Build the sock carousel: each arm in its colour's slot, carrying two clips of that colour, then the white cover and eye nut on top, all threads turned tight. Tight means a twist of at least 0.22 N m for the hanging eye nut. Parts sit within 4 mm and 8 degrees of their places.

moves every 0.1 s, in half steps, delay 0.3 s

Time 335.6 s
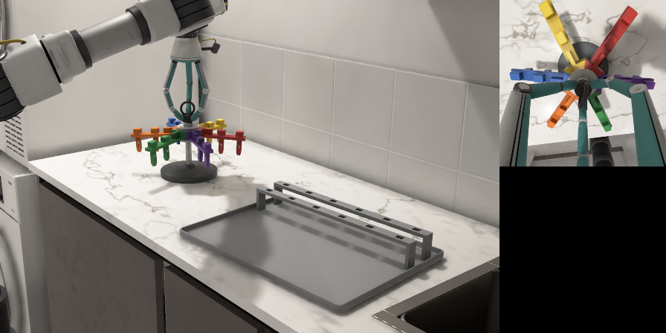C517 R466604686500600500479500402020t500484697i515509698m486508698e473526597

R499498497498642499500e488476501
R499498497498642499500
R499498497498642499500
R499498497500642500500
R499498497500642500500e485474504
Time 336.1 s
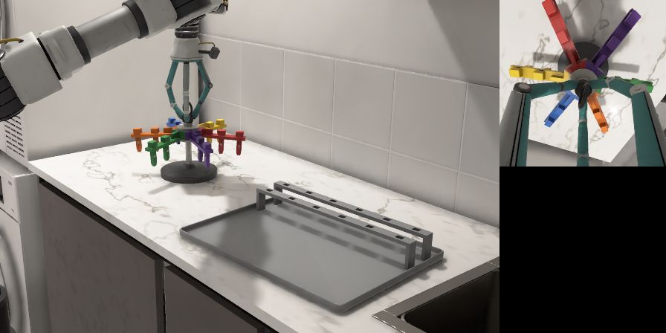C517 R467604686500600500406500465020t500484697i515510698m486509698e471521598

R496498498500642500500
R496498498498642499500
R496498498498642499500
R496498498498642499500t500525491i462479481m537478481
R496498498500638500500t500522492i465481483m533480483
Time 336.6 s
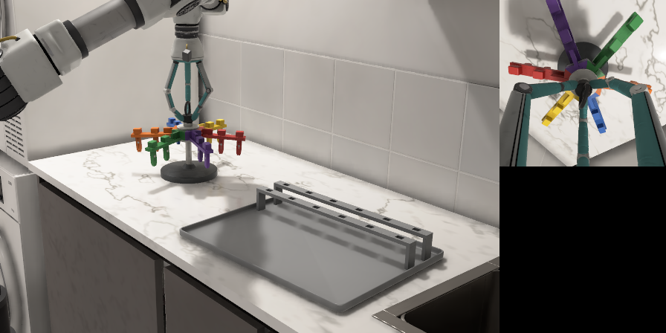C517 R467605686500600500420500560020t500484697i515510698m486509698e468515598

R496498498500602500500t500520493i468482484m531481484
R496498498500558500500m531481485
hold
Rt500524491i463480481m535479481
Rt500528489i459478478m539477478
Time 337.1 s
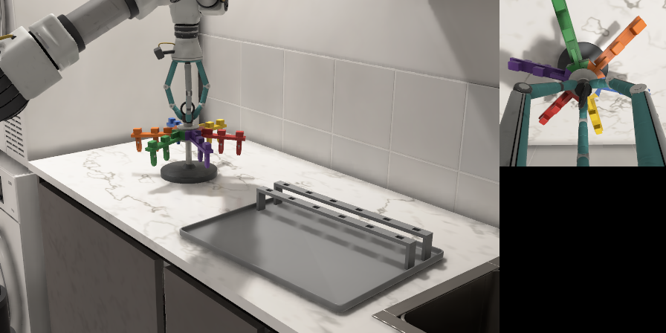C517 R467605686500600500497500600021t500484698i515509698m486509698e464511599

Rt500531487i455476474m543474474
Rt500518494i474486489m525485489
Rt500501500i498498500m503499500
Rt500499500i501500500m499500500
Rt500498500i501500500m499500500
Rt500498500i501500500m499500500
Rt500498500i501501500m499500500
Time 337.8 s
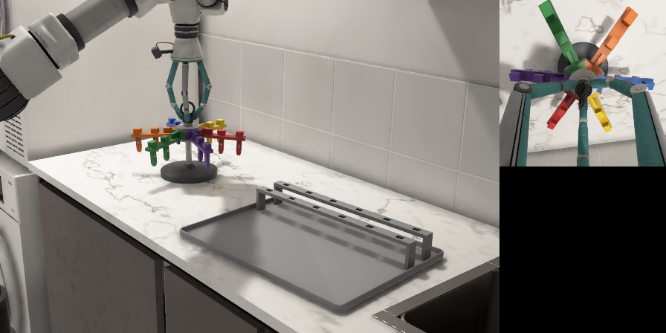C517 R467604686500600500502500600026t500482698i517511699m484510699e464510599

hold
Rm499500499
Rt500497500i503501500m496502500
R496496503t500496501m495502501
R496494503500480500500t500495501i503501500m496502501e500502504
R496496503500438500500i502501500
R497496501500394500500m498501500
R498498499500368500500
R498498499500358500500
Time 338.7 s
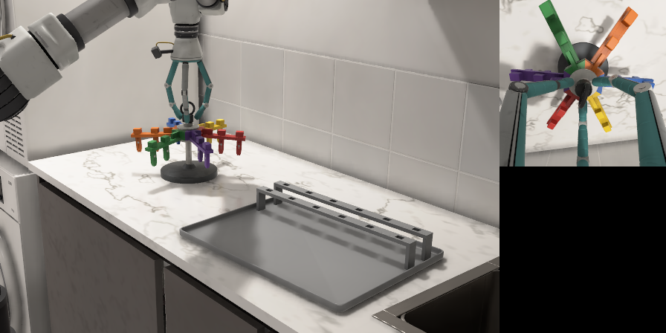C517 R467604686500600500497500600037t500475699i521513699m479513699e464510599

R498498499501356498500
R496498500501354498500
R497498501501354498500
R497498501500354500500e514528498
R497498501500354500500
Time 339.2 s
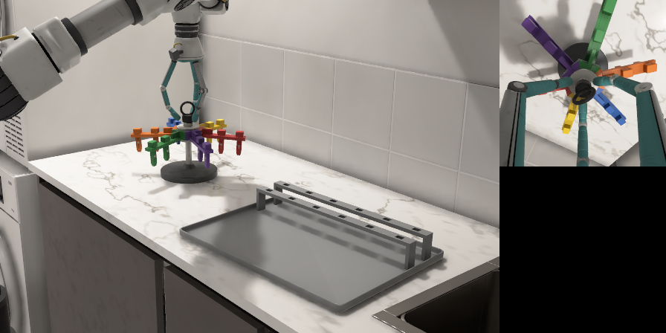C517 R467604686500600500418500558039t500475699i522513699m477513699e469517598

R496498500500354500500
R495498502500352500500
R497498501500354500500
R497498501500354500500
R498498499501354498500e510522498
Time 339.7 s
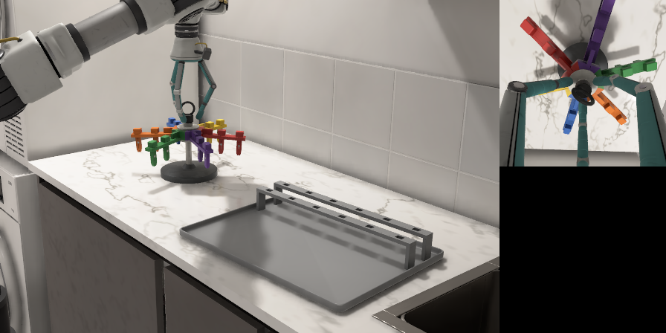C517 R467604686500600500408500460039t500475699i522513699m477513699e471522597

R496498500503354499500
R496498500502354501500
R496498500500354500500
R497498501500354500500
R496498500501352498500e506518501
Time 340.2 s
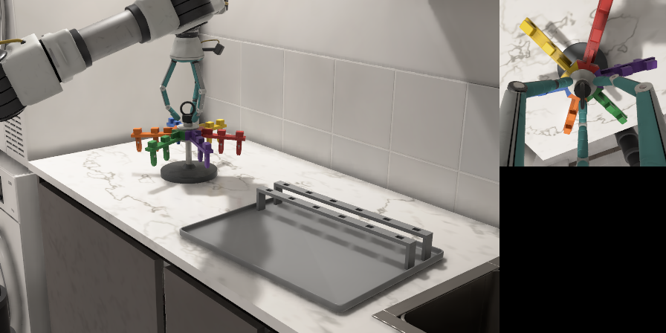C517 R467604686500600500487500401039t500475699i522513699m477513699e474527597

R496498500500352500500
R496498498500354500500
R498498499500354500500
R498498499502354501500
R496498498502354501500t500504500i497498500m504498500e505514498
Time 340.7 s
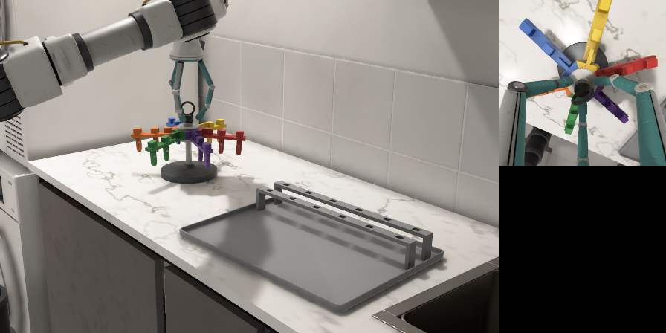C517 R466604686500600500579500438039t500475699i522513699m477513699e475531598

R496498500500354500500
R496498500501374498500t500501500m502498500
R497498501501416498500t500512497i484491495m515491495
Rt500502500i497498500m503498500
R498498499t500509497i489493496m512493496
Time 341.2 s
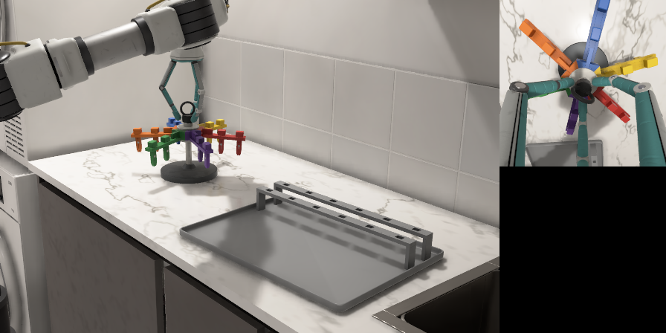C517 R466604686500600500594500535032t500478699i520512699m480512699e476534598

Rt500521492i473484488m527486488
Rt500534485i458475476m542477477
Ri458474476m541477477
Rm541478477
R497498501500520500500
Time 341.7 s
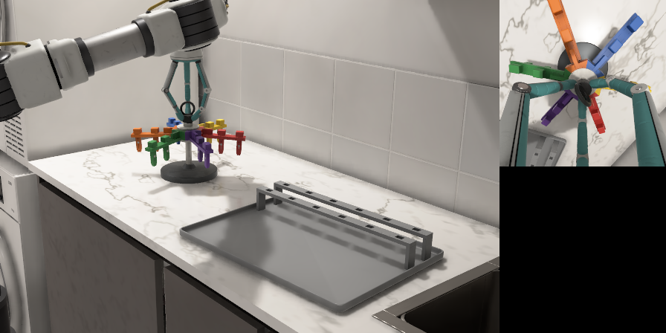C517 R466604686500600500581500558022t500483697i515510698m485508698e476535597

R497498501500562500500
R497498501500604500500
R497498501499632502500
R496498503499642502500e496486500
R496498503499644502500i457478476m538476478
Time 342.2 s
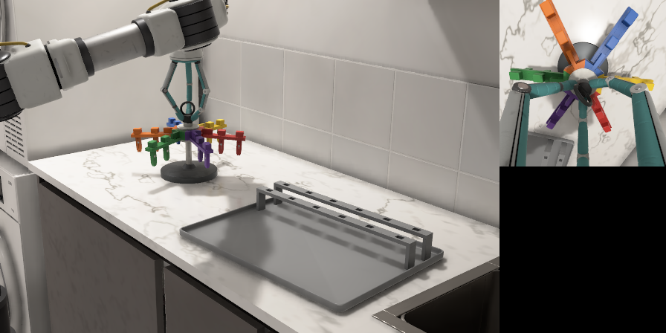C517 R467605686500600500594500535021t500483697i516508698m487509697e476534597

R496498503498644499500
R498498504498644499500
R499498502498646499500
R499498502500646500500e495482497
R500498500500646500500
